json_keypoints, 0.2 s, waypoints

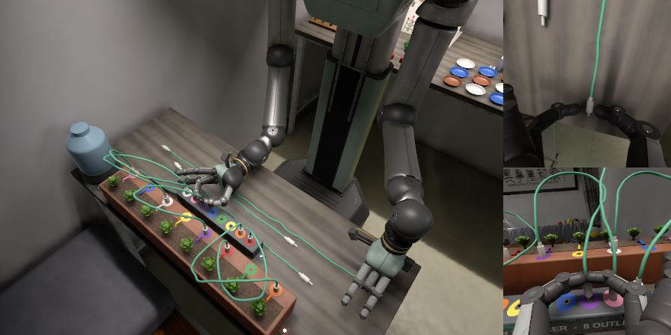R 649 -55 79, 100 -5 -3, -5 -100 1, 0, tips 0 -10 128, 23 103 128, 0 6 131, -23 103 128. L 532 413 40, 19 0 -98, -98 -2 -19, 18, tips 0 19 129, 23 -103 129, 0 -17 130, -23 -103 129. Base. Camera 968 396 855, -50 -41 -76, -64 77 0
{"right": {"points": [528.9, -49.5, 82.9, 649.2, -45.3, 79.0, 648.2, -65.3, 79.2], "thumb": [0.0, -10.1, 128.1], "index": [23.0, 103.4, 127.8], "middle": [0.0, 5.6, 130.5], "ring": [-23.0, 103.2, 128.2]}, "left": {"points": [508.7, 413.3, 157.6, 513.3, 412.6, 36.2, 550.2, 413.5, 43.4], "thumb": [0.0, 18.6, 129.3], "index": [23.0, -102.7, 129.1], "middle": [0.0, -16.7, 130.5], "ring": [-23.0, -103.0, 128.8]}, "base": [0.0, 0.0, 0.000]}

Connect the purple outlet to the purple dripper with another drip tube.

{"right": {"points": [524.0, -52.5, 78.5, 644.2, -48.1, 74.0, 643.3, -68.1, 74.2], "thumb": [0.0, 9.0, 113.7], "index": [23.0, 103.4, 127.7], "middle": [0.0, -24.2, 104.2], "ring": [-23.0, 103.4, 127.9]}, "left": {"points": [511.0, 412.8, 157.5, 514.9, 412.7, 36.1, 551.7, 413.6, 43.1], "thumb": [0.0, 19.2, 129.3], "index": [23.0, -102.6, 129.1], "middle": [0.0, -17.2, 130.6], "ring": [-23.0, -103.6, 128.1]}, "base": [0.0, 0.1, 0.000]}
